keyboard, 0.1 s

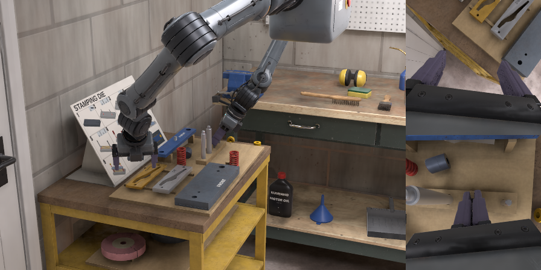R 38 814 2179, -56 82 8, 15 0 99, 7. L -197 690 1667, -9 82 57, 99 0 15, 94. Base. Camera 1710, 0 34 94, 100 1 0

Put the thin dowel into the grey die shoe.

R> r3 x6
